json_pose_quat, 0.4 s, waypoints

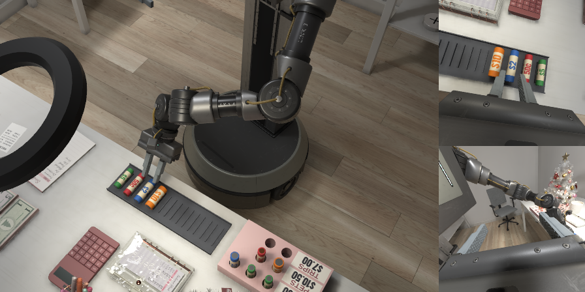R 315 -62 367, -3 99 -10, 100 4 5, 110. L 621 179 53, 56 11 -82, 20 -98 0, 28. Camera 993 811 1209, -41 -40 -82, -70 71 0
{"right": {"position": [0.315, -0.062, 0.367], "rotation": [0.469, -0.504, -0.546, -0.477], "gripper": 0.110}, "left": {"position": [0.621, 0.179, 0.053], "rotation": [0.031, -0.949, -0.094, -0.300], "gripper": 0.028}}

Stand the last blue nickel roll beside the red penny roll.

{"right": {"position": [0.315, -0.061, 0.367]}, "left": {"position": [0.638, 0.183, 0.028], "rotation": [0.032, -0.948, -0.096, -0.302]}}
